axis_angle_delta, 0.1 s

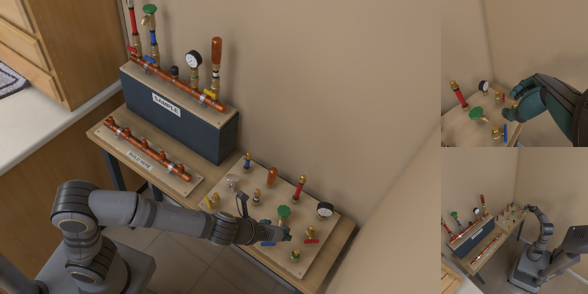R 322 -405 190, 66 -2 -75, -5 -100 -1, 28, tips 13 20 104, 18 59 105, 4 62 105. Base. Camera -172 -410 1105, 58 21 -78, 38 -92 4

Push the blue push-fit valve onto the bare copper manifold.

position: -0.4 -0.6 -2.2; rotation: -0.08 -0.06 0.99 11.4; gripper: 1.5; thumb: 0.1 1.4 -0.4; index: -0.1 -0.9 -0.2; middle: 0.0 -0.4 -0.1
base: 0.0 0.0 0.0
